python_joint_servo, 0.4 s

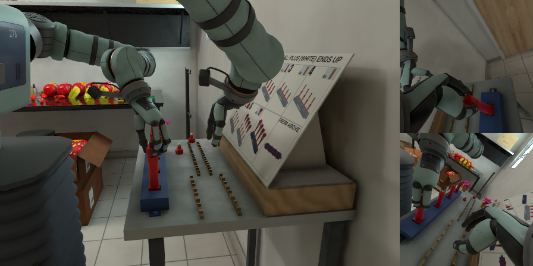R joints 111 43 -121 76 -25 59 92, 520 -71 932, -24 1 -97, 4 100 0, 30, tips 13 18 105, 18 60 105, 4 61 105. L joints 77 36 -73 123 69 -85 83, 387 -43 903, 0 1 -100, -68 74 1, 18, tips 13 -24 104, 18 -53 105, 3 -55 105. Torso joints 229. Base. Camera 405 -629 1107, 14 95 -28, 99 -15 0
right.servo_j([1.940, 0.749, -2.112, 1.325, -0.437, 1.026, 1.599])
right.gripper.move(0.030)
right.move_thumb(0.013, 0.018, 0.105)
right.move_index(0.018, 0.060, 0.105)
right.move_middle(0.004, 0.061, 0.105)
left.servo_j([1.346, 0.627, -1.274, 2.146, 1.203, -1.483, 1.443])
left.gripper.move(0.018)
left.move_thumb(0.013, -0.024, 0.104)
left.move_index(0.018, -0.053, 0.105)
left.move_middle(0.003, -0.055, 0.105)
torso.move(0.229)
base.move(0.000, 0.000, 0.000)

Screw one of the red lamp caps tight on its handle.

right.servo_j([1.939, 0.748, -2.113, 1.323, -0.437, 1.028, 1.599])
right.move_thumb(0.013, 0.017, 0.105)
right.move_middle(0.004, 0.060, 0.105)
left.servo_j([1.360, 0.688, -1.240, 1.918, 1.766, -1.085, 0.082])
left.gripper.move(0.003)
left.move_thumb(0.014, -0.040, 0.099)
left.move_index(0.017, -0.042, 0.102)
left.move_middle(0.003, -0.050, 0.103)
